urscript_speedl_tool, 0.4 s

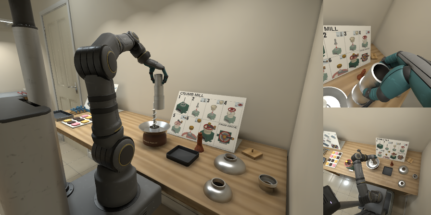R -14 77 782, 8 95 30, 97 0 -24, 33, tips 13 15 104, 20 60 105, 5 61 105. Base. Camera 1301, 0 26 97, 100 1 0

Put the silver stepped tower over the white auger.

speedl(in_tool([0.142, -0.077, 0.009, 0.09, 0.01, -0.27]), a=5)
rq_move(199)
set_thumb([0.000, 0.000, 0.000])
set_index([0.000, 0.000, 0.000])
set_middle([0.000, 0.000, 0.000])
set_base([0.000, 0.000, 0.000])
